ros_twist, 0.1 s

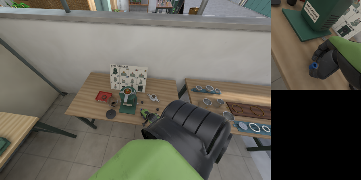R 299 -315 27, 1 0 -100, 96 -28 1, 25, tips 15 27 124, 24 66 126, 6 67 125, -10 40 66. Base. Head -40 53. Camera 107 -48 893, 46 -38 -80, -64 -77 0

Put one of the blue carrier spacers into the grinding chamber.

twist: {linear: {x: 0.000, y: 0.000, z: 0.000}, angular: {x: 0.00, y: 0.00, z: 0.00}}
gripper: {position: 0.017}
thumb: {thumb_x: 0.000, thumb_y: 0.014, thumb_z: 0.000}
index: {index_x: 0.000, index_y: -0.020, index_z: 0.000}
middle: {middle_x: 0.000, middle_y: -0.019, middle_z: 0.000}
ring: {ring_x: 0.000, ring_y: 0.000, ring_z: 0.000}
cmd_vel: {linear: {x: 0.000, y: 0.000}, angular: {z: 0.00}}
head: {pan: 0.00, tilt: 0.00}
